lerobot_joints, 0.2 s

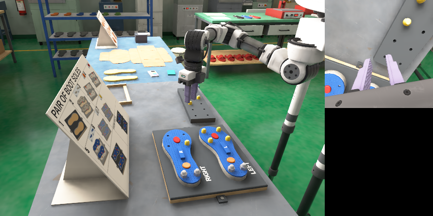R joints 54 101 -79 118 -75 94 107, 652 52 94, 0 0 -100, -65 -76 0, 28. Torso joints 575. Base. Camera 743 902 510, 2 -88 -48, -100 -3 2
{"j1.pos": 53.6, "j2.pos": 100.9, "j3.pos": -78.8, "j4.pos": 118.5, "j5.pos": -75.3, "j6.pos": 94.4, "j7.pos": 107.3, "grip.pos": 25, "t1.pos": 575.3, "forward.pos": 0.0, "left.pos": 0.0, "turn_left.pos": 0.0}

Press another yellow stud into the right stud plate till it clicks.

{"j1.pos": 61.9, "j2.pos": 99.7, "j3.pos": -78.4, "j4.pos": 120.4, "j5.pos": -76.0, "j6.pos": 95.1, "j7.pos": 100.9, "grip.pos": 25, "t1.pos": 575.1, "forward.pos": 0.2, "left.pos": -0.1, "turn_left.pos": 0.0}
